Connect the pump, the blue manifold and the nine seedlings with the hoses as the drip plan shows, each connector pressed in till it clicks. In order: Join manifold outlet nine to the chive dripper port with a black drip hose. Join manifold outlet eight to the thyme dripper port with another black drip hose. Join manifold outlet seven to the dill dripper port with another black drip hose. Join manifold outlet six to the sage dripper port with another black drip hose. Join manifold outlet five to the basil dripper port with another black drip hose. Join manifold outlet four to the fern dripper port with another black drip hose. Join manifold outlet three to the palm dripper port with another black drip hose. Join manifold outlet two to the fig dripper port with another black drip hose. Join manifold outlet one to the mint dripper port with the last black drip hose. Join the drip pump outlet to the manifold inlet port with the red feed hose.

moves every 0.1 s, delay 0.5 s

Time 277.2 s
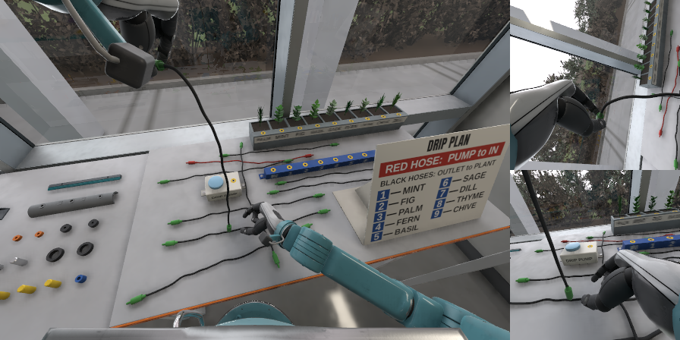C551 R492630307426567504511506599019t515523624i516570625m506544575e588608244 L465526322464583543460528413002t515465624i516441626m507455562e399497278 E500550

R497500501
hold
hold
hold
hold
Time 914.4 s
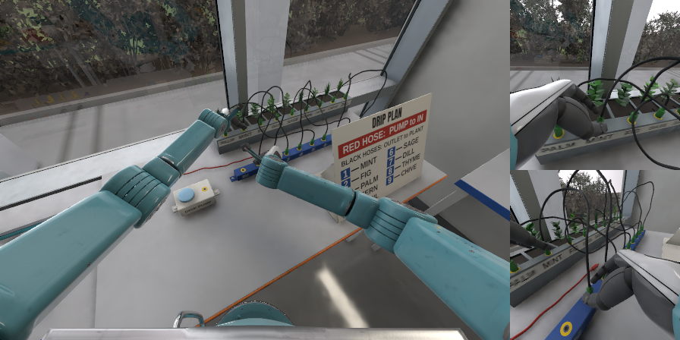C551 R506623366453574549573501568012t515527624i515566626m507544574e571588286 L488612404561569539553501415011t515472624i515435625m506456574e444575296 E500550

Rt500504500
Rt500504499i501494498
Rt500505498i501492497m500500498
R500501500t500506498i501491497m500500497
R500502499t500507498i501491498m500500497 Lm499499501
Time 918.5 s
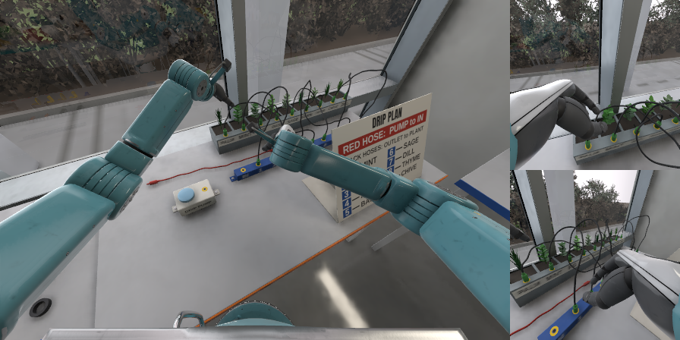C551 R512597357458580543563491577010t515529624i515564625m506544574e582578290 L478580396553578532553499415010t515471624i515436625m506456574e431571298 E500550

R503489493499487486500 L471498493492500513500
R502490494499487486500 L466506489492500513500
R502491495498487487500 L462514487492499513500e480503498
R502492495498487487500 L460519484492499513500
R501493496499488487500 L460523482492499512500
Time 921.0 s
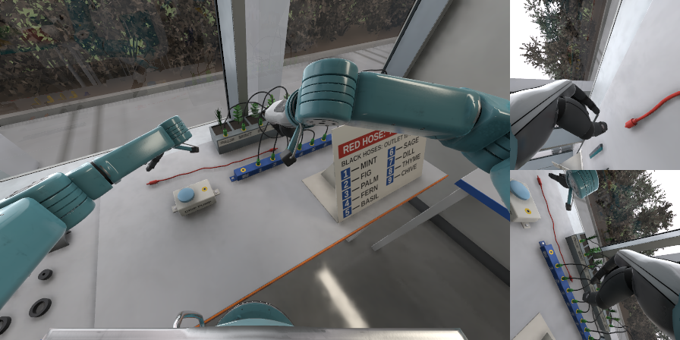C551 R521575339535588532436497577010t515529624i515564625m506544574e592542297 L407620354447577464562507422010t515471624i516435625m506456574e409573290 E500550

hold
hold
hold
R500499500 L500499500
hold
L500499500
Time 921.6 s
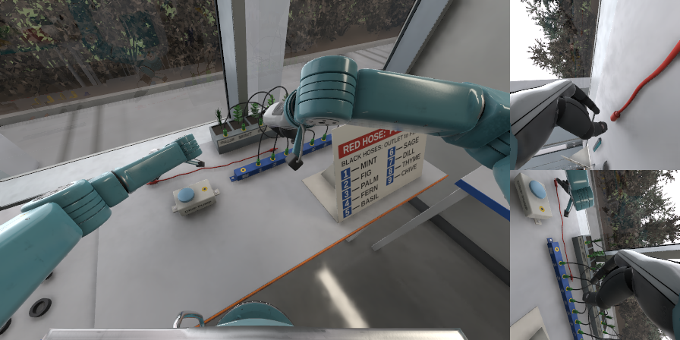C551 R521574338539586535430503572010t515529624i515564625m506544574e591540298 L408628351441571460563508422010t515471624i516435625m506456574e415578290 E500550

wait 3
L500512499500497500500
L501522498500495500500
L502523499
L501517500500499500500
L500511499
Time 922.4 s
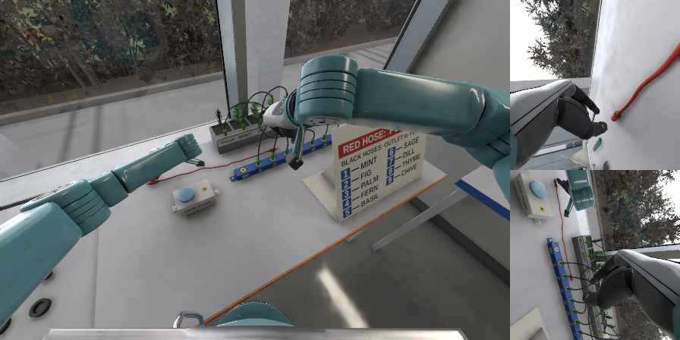C551 R521574338539586535430503572010t515529624i515564625m506544574e591540298 L408627351441571460562508422010t515471624i516435625m506456574e415578290 E500550

L500507499
hold
Lt504501501
Lt504497501i500504500
hold
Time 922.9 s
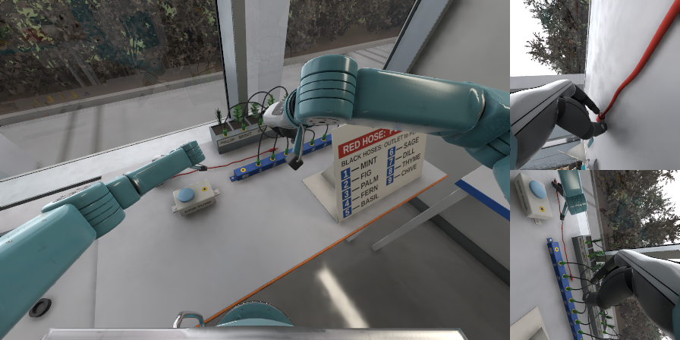C551 R521574338539586535430503572010t515529624i515564625m506544574e591540298 L408636351443570457566508426010t514471624i516435625m506456574e421580291 E500550

Lt504496501i500505500
Lt504495500i501506500
Lt504494500i501506500
Lt504493500i501507500
Lt504497499i501505498
Lt504491497i502511496m500500498
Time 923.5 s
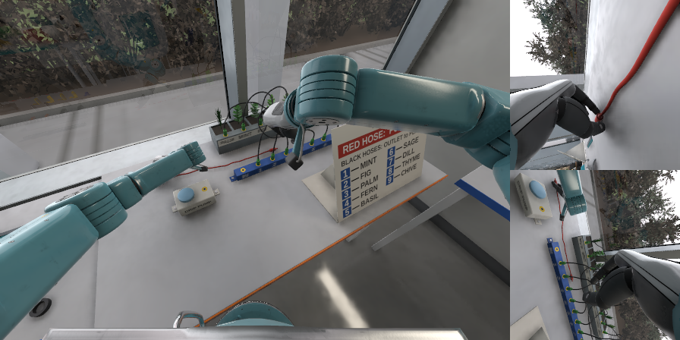C550 R521574338539586535430502572010t515529624i515564625m506544574e591540298 L408636351443571457566508425007t511469624i515437626m506456574e422581291 E500550

Lt505486495i503516494m500500497
Lt504484494i503518493
Lt504485495m500500497
Lm500500497
Lm500500497
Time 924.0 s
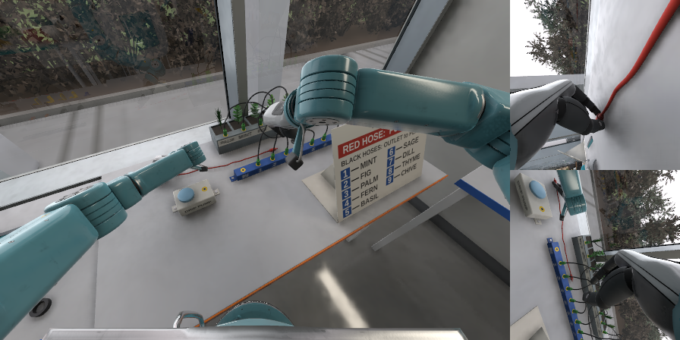C550 R521574338539586535430502572010t515529624i515564625m506544574e591540298 L408636351443571458566509425003t512466625i515440626m506456574e421581291 E500550

hold
Lm500500497
L500502499
R501500501500503499500 L503489502499502499500t503488496i503516494m500500497
R503501502501507498500 L507475507498506498500i503515495m500500497
R506504504502512496500 L513471516497511497500t502490497i502513496
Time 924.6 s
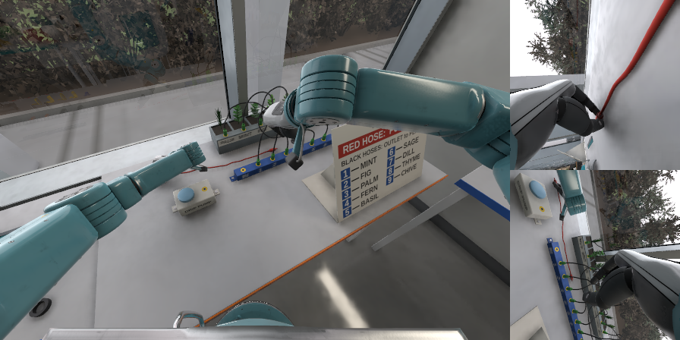C550 R521574338539586535430502572010t515529624i515564625m506544574e591540298 L408636351443570458566509425001t512464624i516440626m506456569e421581291 E500550

R508508507503515495500 L517476522496514497500t502494499i501508498m500500497
R508516513504517495500e482502506 L518481522497516497500t501496499i500507498m500500499
R506521517504517495500 L514484517498515497500
R503515512503511497500 L507491509499510498500m500500502
hold
hold
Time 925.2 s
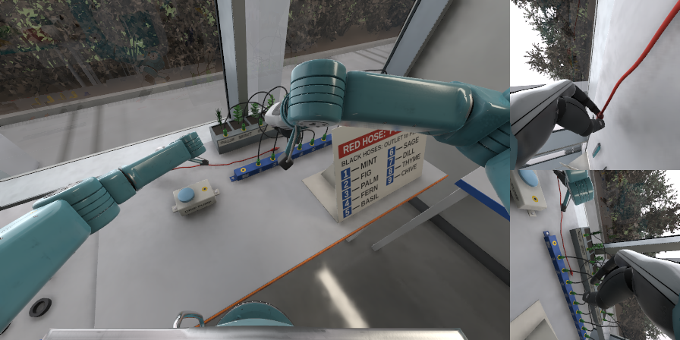C550 R523575339546583531440504580010t515529624i515564625m506544574e589540299 L412627356441571462557504418001t513464624i516441626m506455564e419578292 E500550

hold
L500500500
hold
B500501506
B500502518
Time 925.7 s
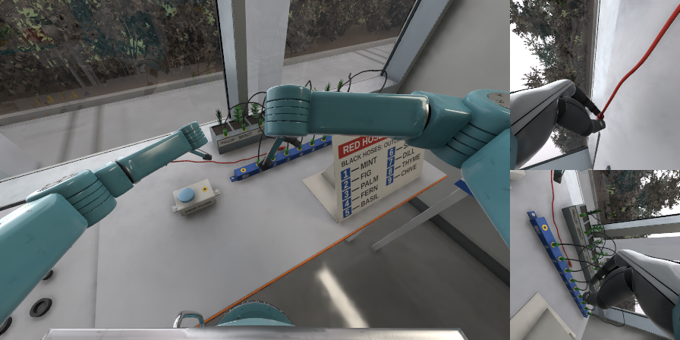C551 R526582344556579524457503590010t515529624i515564625m506544574e582542301 L417622362437572471542500409002t513466624i516441626m506455565e418574293 E500550

B499502532
B499503545
B500504556
B500505564
B500506568
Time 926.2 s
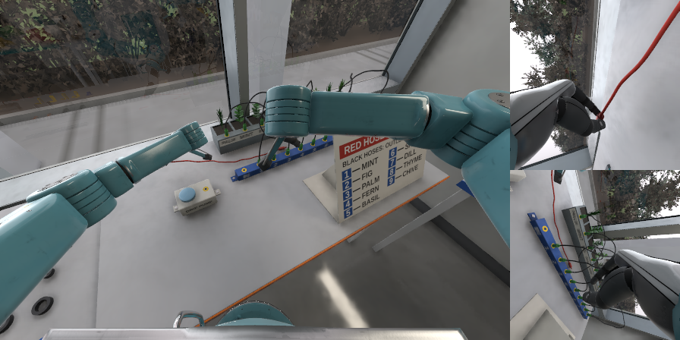C551 R526582344556579525457502590010t515529624i515564625m506544574e582542301 L417622362437572471542500409002t513466624i516441626m506455565e419574294 E500550

B500506570
B499505569
B499504564
B500504556
B500504546
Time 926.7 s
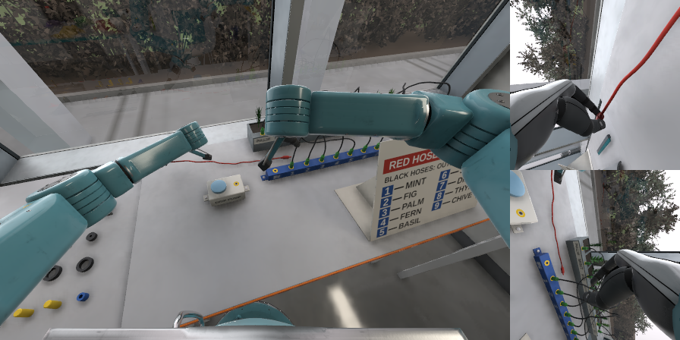C551 R526582344556579524457503590010t515529624i515564625m506544574e585542299 L417622362437572471542500409002t513466624i516441626m506455565e421574295 E500550

B500503534
B500501520
B500500507
hold
hold
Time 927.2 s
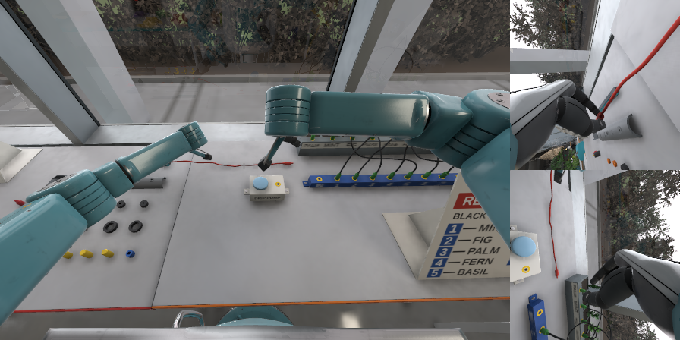C551 R526582344556579525457503590010t515529624i515564625m506544574e584542300 L417622362437572471542500409002t513466624i516441626m506455565e420574295 E500550

hold
hold
R501511508501505499500 L502496503500504500500
R502522518502510497500 L504491505500509499500
R501531525503513497500 L503488506500512499500
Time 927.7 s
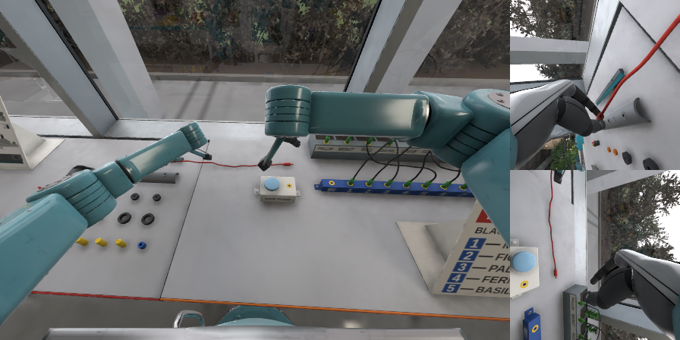C551 R526582344556579525457503590010t515529624i515564625m506544574e582542301 L417622362437572471542500409002t513466624i516441626m506455565e418574293 E500550

R501535528504515497500 L502487506501513499500
R503539528504515497500 L504487506501514499500
R504539528504515496500 L504487505502514500500
R506539526504515497500e468519499 L505488506502514501500
R508538523504515497500e467519497 L505490506503514502500
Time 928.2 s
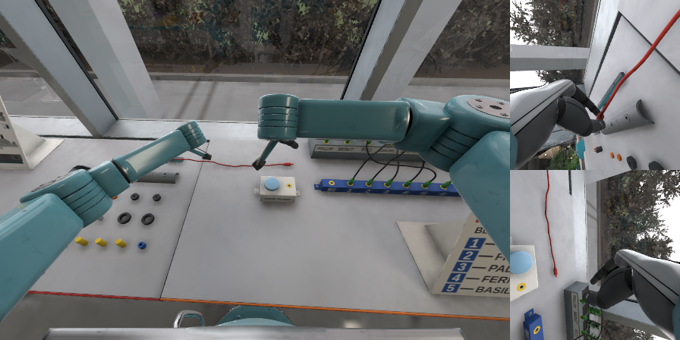C551 R526587349560577520466502594010t515529624i515564625m506544574e579544302 L418620364435573477534500406002t513466624i516441626m506455565e416574293 E500550

R510537519504515498500e469520494 L505491506503513502500
R510535514504513498500 L505493505503511502500
R507531509504509499500 L503495504503508502500
R503526505503506499500e479520490 L502498502502506501500
R501516503e487514493
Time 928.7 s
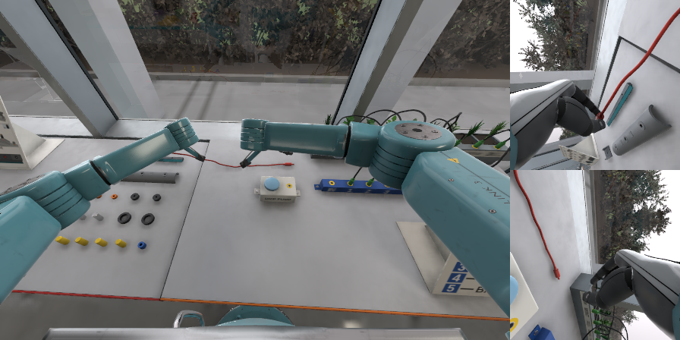C551 R529608362568573506494498600010t515529624i515564625m506544574e563555303 L420613368432573496509503400002t513466624i516441626m506455565e408572291 E500550

Re496505497 L500500500
hold
hold
hold
hold
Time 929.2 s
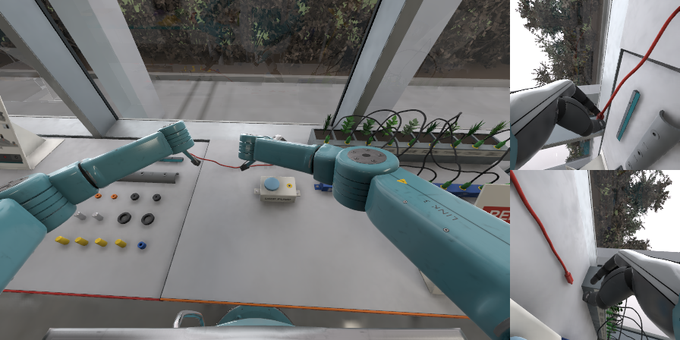C551 R533623367571570497512492599010t515529624i515564625m506544574e548565299 L422610370430570511493508401002t513466624i516441626m506455565e403571288 E500550

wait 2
R500508507500497500500
R500516513500494500500
R499524509500495500500
R499526504
R499522501500499500500
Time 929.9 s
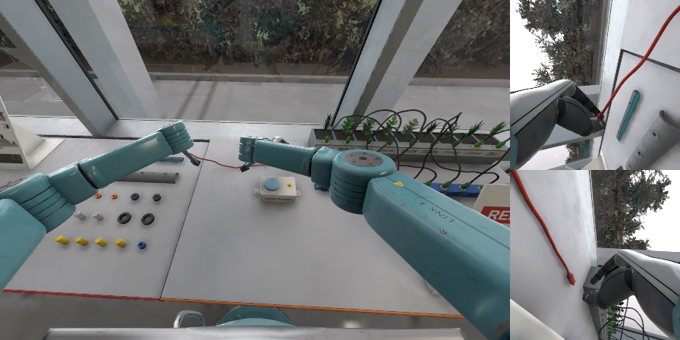C551 R533624368571570497512492599010t515529624i515564625m506544574e547567298 L422610370430571511493508401002t513466624i516441626m506455565e403571288 E500550

R500516500
R500510500
R500506500
Rt503500500
hold
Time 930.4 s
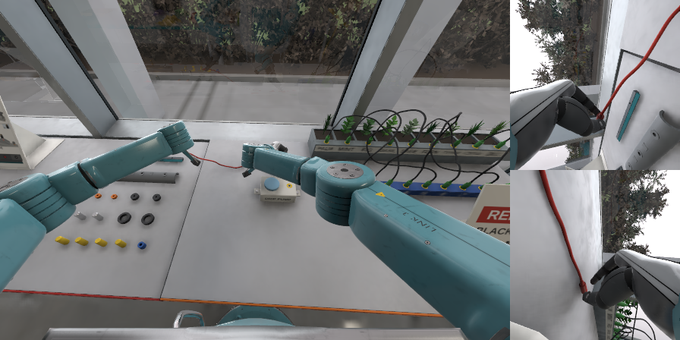C551 R533634372571570501506492599010t515529624i515564625m506544574e540571295 L422610370430571511493508401002t513466624i516441626m506455565e403571288 E500550

Rt505500501
Rt504505501i500495500
hold
Rt504506500i501495500
Rt504508500i501494500
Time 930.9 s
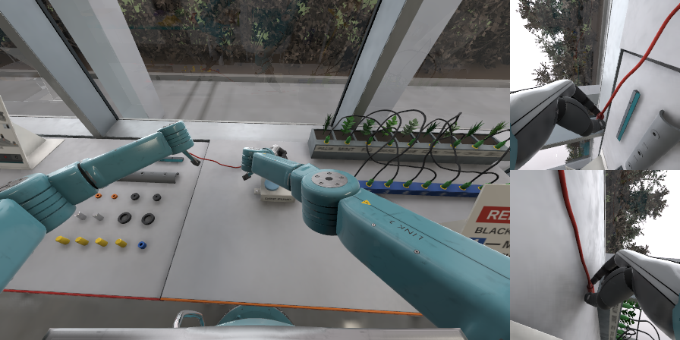C550 R532637372571570501506492600010t511529624i515564625m506544574e533572292 L422610370430571511493508401002t513466624i516441626m506455565e403571288 E500550

Ri501494500
R501504499t504503499i501496499
Rt504507497i501492497m500500499
Rt504513495i502486494m500500497
Rt504517494i503482493
Rm500500497
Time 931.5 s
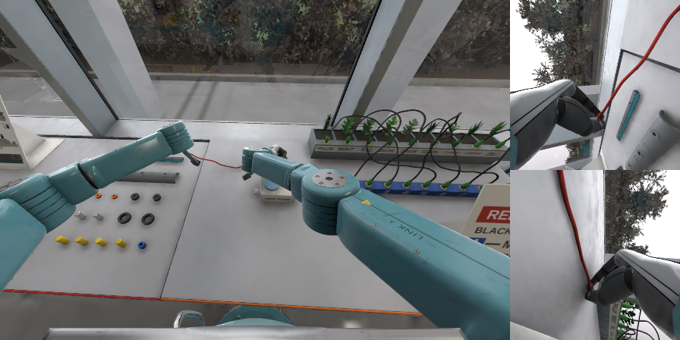C550 R533637372571570502506492600003t512534625i515560626m506544574e533572292 L422610370430571511493508401002t513466624i516441626m506455565e403571289 E500550

Ri503483494m500500497
R500504498499500501500t504515495m500500497
Rm500500497
hold
Rm500500497
R500502499 L501498500
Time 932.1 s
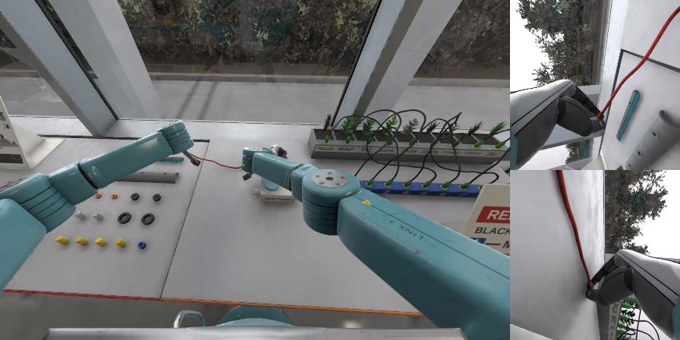C550 R533637372572570502506491599000t512536624i516559626m506544571e533572292 L422610370430571511493508401002t513466624i516441626m506455565e403571288 E500550

R496491499500501502500t503513496i503484494m500500497 L505488501499501498500
R492476499501501504500i503485494m500500497 L510478502499501496500
R491461502503502507500t502513496i502486495 L516473503498501493500
R490455503504504510500m500501498 L520475504496502489500
R492456504505505512500t503513496i502488496e522477513 L520484506495503486500e505489508
R495461505505505513500 L519493507495503485500
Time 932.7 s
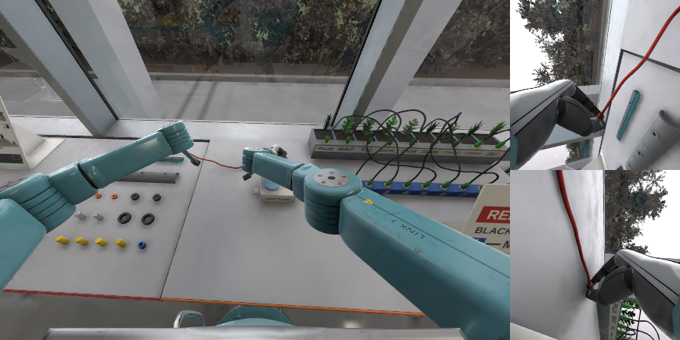C551 R533637372571570502505492599001t513536624i516559626m506544566e534572292 L422610370430571511493508401002t513466624i516441626m506455565e403571288 E500550

R498467505506505514500 L519499506495503484500
R500472504506505514500t502511497i501489496 L521501504494503484500
R501476504506505514500t502507499i500493498 L521502502494503484500
R502479503506505514500t502505499i500494498m500499501 L523502501495503484500
R503481502506505514500t502506498m500499502 L524502498495503484500
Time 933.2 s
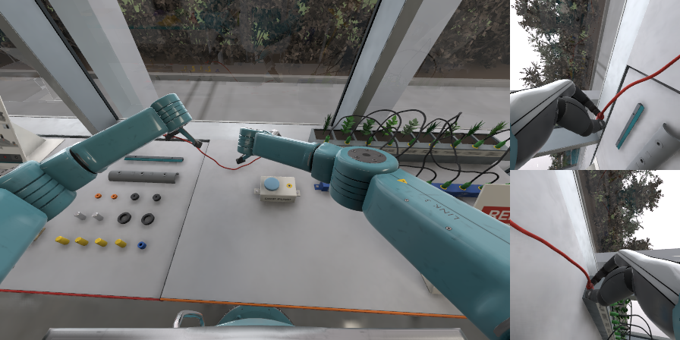C551 R527619373561579504512487598001t513535624i516558625m506545563e548564300 L430599372442581509490504401002t513466624i516441626m506455565e405566292 E500550

R504483502506504514500 L524501497495503485500
R503490501504502509500m500500502 L516500498497502490500
R501497500501501503500
hold
L499501500
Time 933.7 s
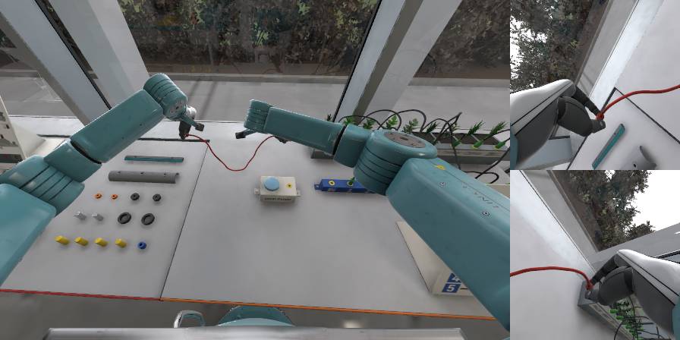C551 R526605375539592509525480595002t513535625i516559626m506545563e559559302 L443600373468595502485497401002t513466624i516441626m506455565e408566293 E500550

hold
hold
hold
L500501500
hold
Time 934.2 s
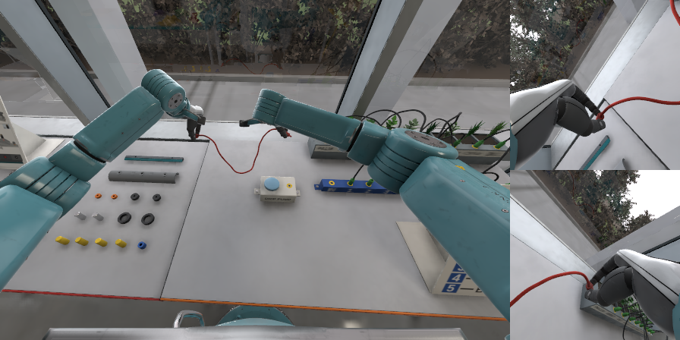C551 R527600376527595513531479593002t513534624i516558625m506544565e565558302 L450600372482598498482495402002t513466624i516441626m506455565e410567294 E500550

hold
hold
hold
B494500494
B480500481
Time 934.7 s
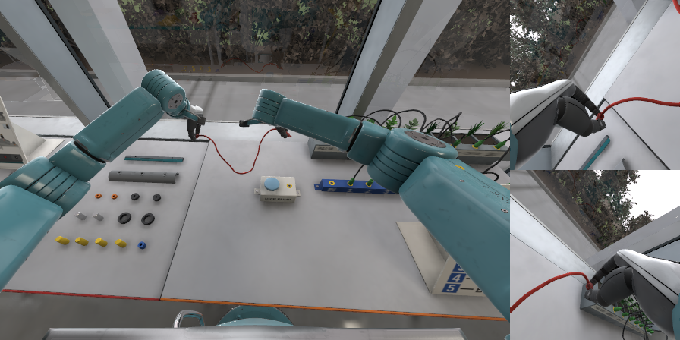C551 R527600376527595513531479593002t513534624i516558625m506544566e565558302 L450600372482598498482495402002t513466624i516441626m506455565e410567294 E500550

B466501468
B461501462
B466501467
B479500480
R499502503t500507498
hold
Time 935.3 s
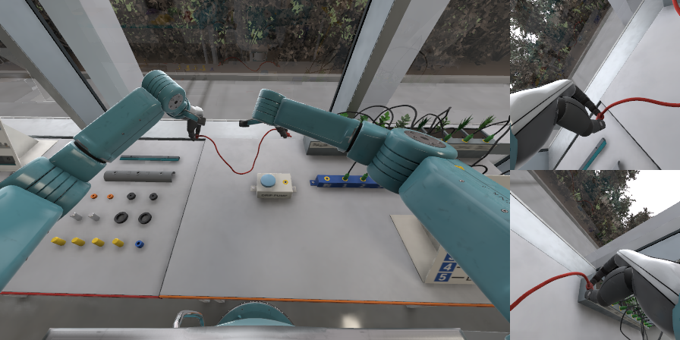C551 R527601375527595512531479593002t513534624i516558625m506544566e564558304 L450601372482598498482494402002t513466624i516441626m506455565e409567293 E500550

hold
hold
hold
hold
hold
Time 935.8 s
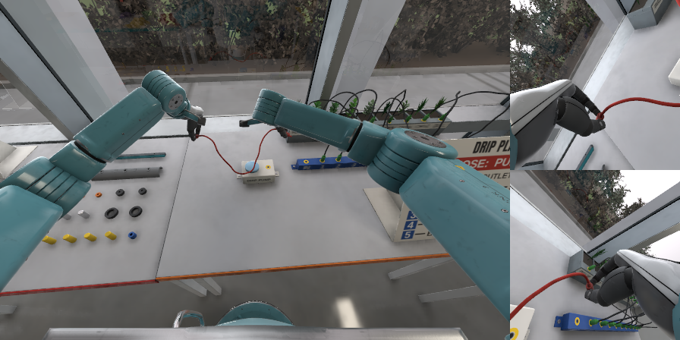C550 R527600376527595513531478593002t513534624i516558625m506544566e565558302 L450600373482598498482495402002t513466624i516441626m506455565e410567294 E500550

hold
R503494500503502506500 L512500497498501493500
R505489500505504512500 L524501495495503486500
R507489500506504516500 L532501493494503483500
R507491500506504516500t502506499 L533501492494503483500
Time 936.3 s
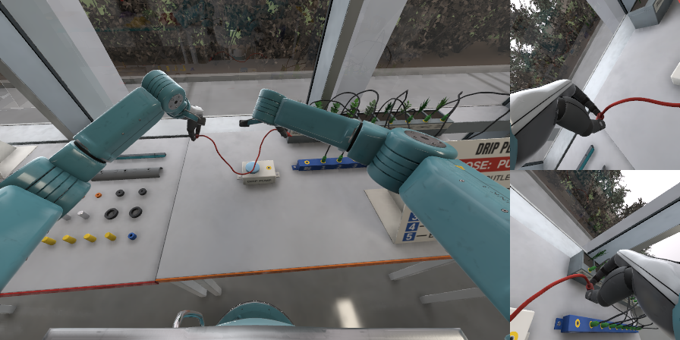C551 R527600376527595513531479593002t512534624i516558625m506544566e565558302 L450601372482598498482495402002t513466624i516441626m506455565e410567294 E500550

R509492499506505516500 L533502490494503482500
R510494498506505516500 L534502491495504482500
R512497497506504516500 L534502492495504482500
R514499497506504517500 L534502492494503482500
R516502495506505517500e529511485 L533503493494503483500
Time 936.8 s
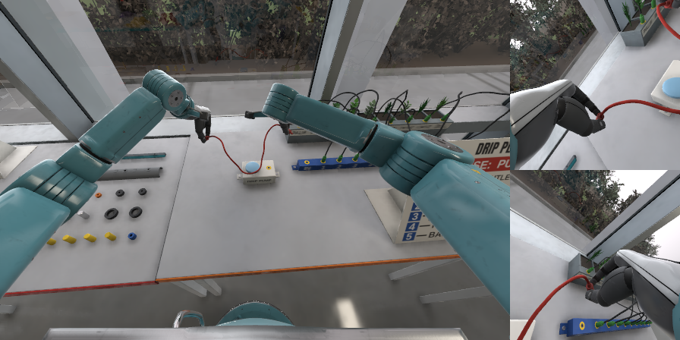C551 R528596376511598519539478589002t512534624i516558625m506544566e571559301 L461601370501600492477492403002t513466624i516441626m506455565e412569294 E500550

R519506493505505516500 L534503494494504483500
R522510491505504516500 L533504495494504482500
R526514489505504516500 L533505497494503482500
R530520487505505517500t503507498 L533506499494503482500
R532526485505505517500 L533508499495503483500
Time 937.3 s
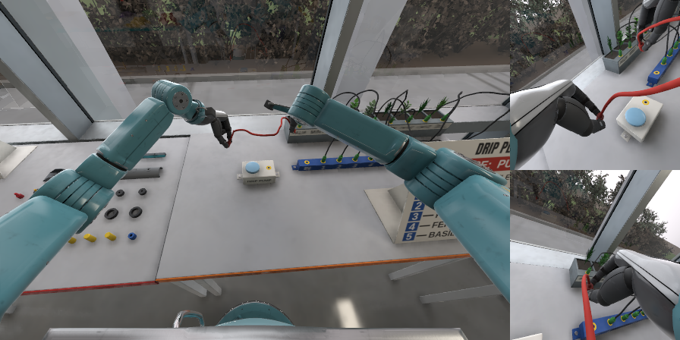C551 R534594375484594530553482583002t512534625i516558625m506544566e584565296 L480602365532593480468491406002t513466624i516441626m506455565e417574293 E500550

R530533487505504515500e529514465 L530514499495503484500
R524537490504503513500 L527521499495503486500
R514537495503503510500 L519525499497502490500
R506531498502502506500 L512525499499501494500t499493498i501508498
R501518500501501503500 L505516499499500497500t500494498i501507498
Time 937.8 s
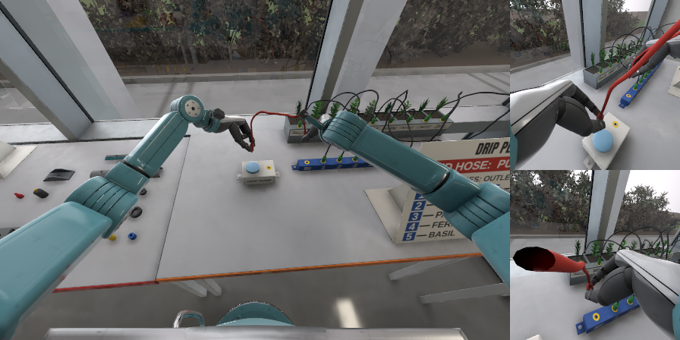C551 R546601370460582541564492577002t513534625i516558625m506544566e601573283 L499604362558575468459492409002t513466624i516441626m506455565e427579293 E500550

R500507500 L501506500t500493498
R500501500 Lt500494499
hold
Li501506498
Lt501493498m500500501
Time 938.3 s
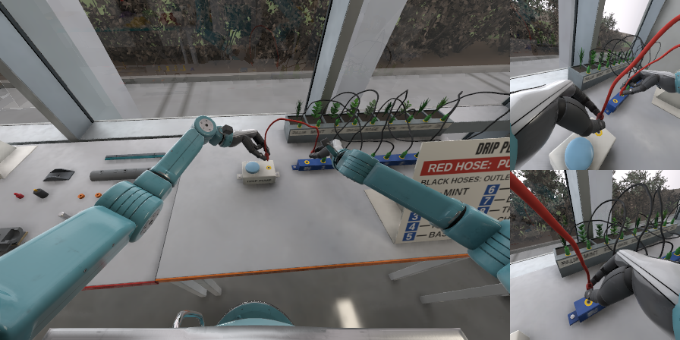C551 R554618366448571548568500573002t513534624i516558625m506544566e609581269 L510614361569561461454495411002t513466624i516441626m506455565e439582292 E500550

hold
R500500501
hold
Rt500507498
hold
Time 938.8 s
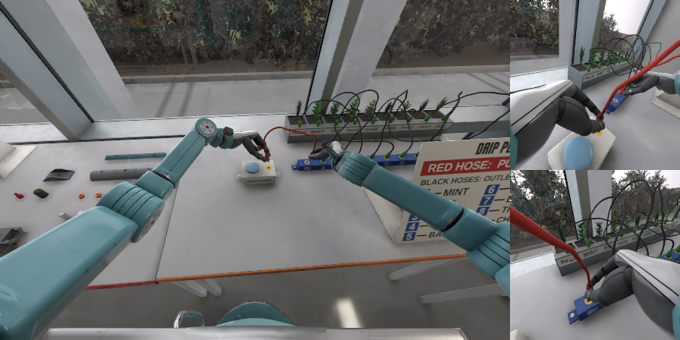C551 R554618366448571548568500573002t513534624i516558625m506544566e608581269 L510615361570560461454495411003t512466625i516441626m506455565e440582292 E500550

hold
hold
hold
hold
hold
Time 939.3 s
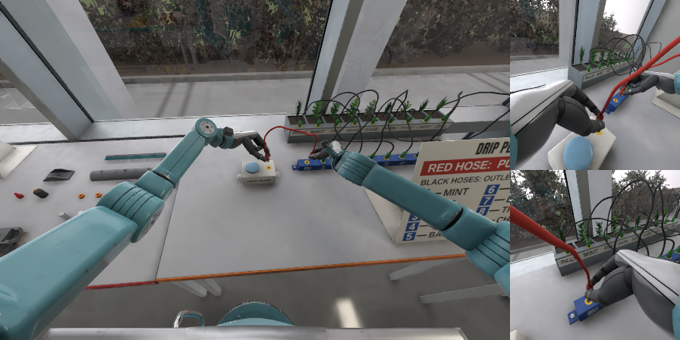C551 R554618367448571548568500573002t513534624i516558625m506544566e608581269 L510615361569560461454495411002t512465624i516441626m506455566e440582292 E500550

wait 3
R500497501497500500500 L501498501498500507500
R501495501494500500500 L503497501495500513500
R501498501492500501500 L503497502495500515500i501507498
R501503501492500501500 L502500501495500514500t501494498
L501501501497500509500
